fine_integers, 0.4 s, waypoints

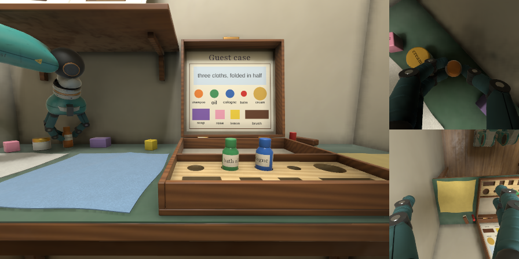R 283 -420 371, 0 0 -100, 0 100 0, 126, tips 0 -75 146, 12 74 147, -12 74 147. L 691 410 44, 41 40 -82, 71 -71 1, 18, tips 0 18 145, 12 -17 146, -12 -17 146. Base. Head 0 7. Camera 182 0 120, 99 0 -12, 0 -100 0
28347,-41998,37135,-10,-31412,-22,12610,0,-7489,14559,1152,7363,14674,-1151,7363,14674,69125,41007,4444,-25867,-10791,-8195,1756,0,1803,14519,1151,-1661,14644,-1151,-1665,14649,0,0,0,-12,1194

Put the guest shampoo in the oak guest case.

28361,-41991,37110,-6,-31423,3,12610,0,-7487,14560,1151,7360,14675,-1151,7360,14675,68822,40703,5045,-25971,-10589,-8197,256,0,-506,13400,1152,139,13944,-1152,135,13949,-1,-38,0,-151,1316
